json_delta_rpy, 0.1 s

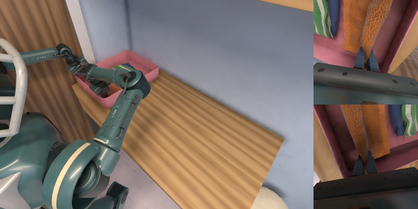R 531 48 829, 38 4 -92, 86 -39 34, 8. L 617 245 828, 28 -20 -94, -86 39 -34, 8. Base. Camera -46 -444 1475, 65 22 -72, 34 -94 2

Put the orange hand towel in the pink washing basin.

{"right": {"position": {"x": -0.8, "y": 0.3, "z": -1.6}, "rotation": {"roll": 0.4, "pitch": 0.6, "yaw": 0.0}, "grip": 0.05}, "left": {"position": {"x": -0.6, "y": 0.0, "z": -2.0}, "rotation": {"roll": 0.5, "pitch": 0.8, "yaw": 0.0}, "grip": 0.04}}
